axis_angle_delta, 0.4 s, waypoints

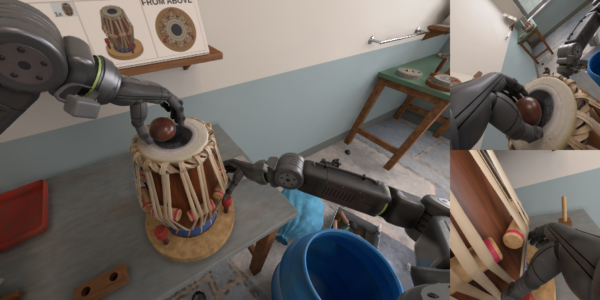R 466 -85 848, -11 81 -57, 99 14 1, 81, tips 13 -11 103, 18 89 104, 3 90 105, -10 90 102, -24 88 85. L 446 20 1071, 7 -12 -99, -50 86 -13, 56, tips 13 -5 104, 18 -73 105, 3 -73 105, -10 -73 102, -23 -75 92. Base. Head -14 43. Camera 134 -21 1289, 71 -18 -68, -24 -97 0

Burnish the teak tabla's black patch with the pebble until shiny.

right position: 0.0 0.0 0.0; thumb: 0.0 0.0 0.0; index: 0.0 0.0 0.0; middle: 0.0 0.0 0.0; ring: 0.0 0.0 0.0; little: 0.0 -0.1 0.1
left position: 0.2 0.2 0.2; rotation: -0.70 -0.39 0.60 0.8; gripper: 5.5; thumb: 0.0 0.0 0.0; index: 0.0 0.0 0.0; middle: 0.0 0.0 0.0; ring: 0.0 0.0 0.0; little: 0.0 0.0 0.0
base: 0.0 0.0 0.0
